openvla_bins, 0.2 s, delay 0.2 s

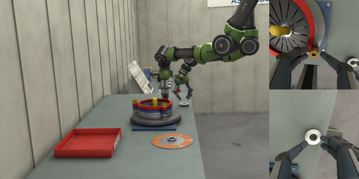R 305 48 1937, 14 97 21, 98 -17 10, 33, tips 0 -26 145, 12 25 147, -12 25 147. L 174 27 1740, 4 99 13, 20 -14 97, 31, tips 0 25 145, 12 -23 146, -12 -23 146. Base. Camera 519, -6 -98 -20

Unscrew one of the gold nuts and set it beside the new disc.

128 128 128 128 128 128 69 128 128 128 128 128 128 128 128 128 128 127 128 131 185 140 67 128 128 128 128 128 128 128 128 128 128 128 128
